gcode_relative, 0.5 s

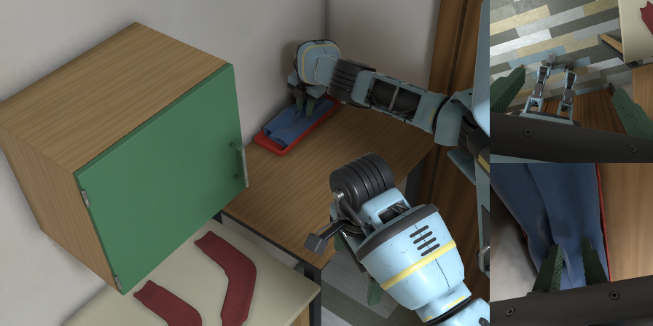R 168 -861 56, 5 -12 -99, -48 86 -13, 24. L 431 -31 414, -1 0 -100, 0 -100 0, 110. Base. Camera 747 514 1266, -19 -70 -69, -94 34 -8

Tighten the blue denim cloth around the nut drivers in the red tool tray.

T1 G91 G1 X-0.4 Y-1.3 Z-11.6
